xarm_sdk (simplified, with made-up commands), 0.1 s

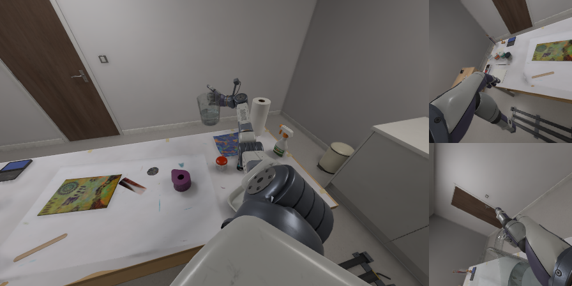R 596 -692 1255, 74 67 -1, 66 -73 -16, 0, tips 64 96 80, 22 44 64, 5 46 59, -12 48 62, -30 53 81. L 559 349 1322, 0 0 -100, -100 0 0, 96, tips 15 12 123, 21 -106 124, 4 -106 125, -13 -107 122, -28 -104 102. Base. Head -56 40. Camera 99 -72 1579, 43 -64 -64, -83 -56 0
right.set_servo_cartesian([595.7, -691.7, 1254.8, -91.8, -80.6, -46.2])
right.set_gripper_position(0)
right.move_thumb(64.2, 95.9, 80.0)
right.move_index(21.9, 44.3, 63.6)
right.move_middle(5.2, 45.8, 58.5)
right.move_ring(-12.2, 48.5, 62.3)
right.move_little(-30.0, 53.2, 81.4)
left.set_servo_cartesian([558.9, 348.7, 1321.6, 179.9, 0.0, -90.0])
left.set_gripper_position(850)
left.move_thumb(15.0, 12.0, 123.1)
left.move_index(21.1, -105.6, 124.2)
left.move_middle(4.0, -106.2, 125.3)
left.move_ring(-12.6, -106.9, 121.5)
left.move_little(-28.1, -104.4, 102.2)
base.move(0.0, 0.0, 0.0)
head.move(-56.0, 39.9)

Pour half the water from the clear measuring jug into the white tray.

right.set_servo_cartesian([577.6, -689.7, 1252.5, -99.4, -81.3, -39.7])
right.move_thumb(63.8, 95.9, 80.2)
right.move_index(22.7, 46.0, 62.5)
right.move_middle(5.2, 46.2, 58.0)
right.move_ring(-12.2, 48.6, 61.6)
right.move_little(-29.9, 52.6, 81.1)
left.set_servo_cartesian([557.9, 349.6, 1321.8, 180.0, 0.0, -90.0])
base.move(0.1, 0.2, 0.0)
